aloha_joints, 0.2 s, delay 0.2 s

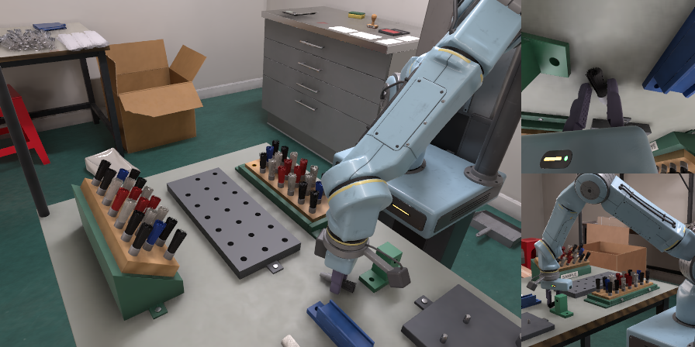R joints -53 48 -36 104 28 48 45, 511 243 813, 0 0 -100, 90 44 0, 25. Torso joints 466. Base. Camera 879 525 1307, -49 -69 -53, -83 56 3
[-0.920, 0.834, -0.625, 1.821, 0.496, 0.843, 0.789, 0.35, 0.466, 0.000, 0.000, 0.000]

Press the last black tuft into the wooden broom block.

[-0.919, 0.835, -0.624, 1.821, 0.499, 0.841, 0.788, 0.00, 0.466, 0.000, 0.000, 0.000]
